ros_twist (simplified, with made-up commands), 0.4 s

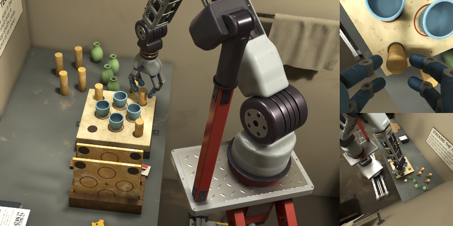R 695 192 880, 1 0 -100, 70 72 1, 36, tips 19 -26 147, 18 26 147, -18 25 146, -18 -24 146. Base. Camera -536 567 2054, 66 -26 -70, -27 -96 9

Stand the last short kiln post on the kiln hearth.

twist: {linear: {x: 0.097, y: -0.003, z: 0.065}, angular: {x: 0.00, y: 0.00, z: -0.23}}
gripper: {position: 0.036}
thumb: {thumb_x: 0.000, thumb_y: 0.000, thumb_z: 0.000}
index: {index_x: 0.000, index_y: 0.000, index_z: 0.000}
middle: {middle_x: 0.000, middle_y: 0.000, middle_z: 0.000}
ring: {ring_x: 0.000, ring_y: -0.003, ring_z: 0.002}
cmd_vel: {linear: {x: 0.000, y: 0.000}, angular: {z: 0.000}}
